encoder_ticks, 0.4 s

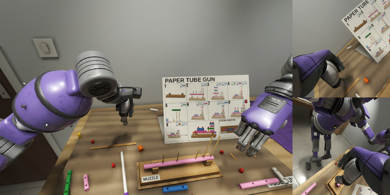R joints 112 60 -65 96 127 -104 -80, 425 -237 193, 0 1 -100, -59 81 1, 27, tips 15 25 125, 24 68 126, 6 68 126, -10 40 66. L joints 97 39 -48 124 51 -108 61, 502 123 185, 0 0 -100, -100 1 0, 27, tips 15 -26 124, 23 -68 126, 6 -68 125, -10 -40 66. Torso joints 372. Base. Head 7 30. Camera 193 12 456, 86 11 -50, 13 -99 0
3325,2726,1304,3137,3488,859,1138,27,15,25,125,24,68,126,6,68,126,-10,40,66,3152,2493,1500,3464,2623,818,2745,27,15,-26,124,23,-68,126,6,-68,125,-10,-40,66,372,0,0,2048,2133,2392

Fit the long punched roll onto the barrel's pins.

3365,2700,1175,3086,3446,736,808,28,15,25,125,24,69,126,6,68,126,-10,40,66,3155,2493,1501,3464,2625,816,2745,27,15,-26,125,23,-68,126,6,-67,125,-10,-41,66,371,0,0,2048,2133,2392
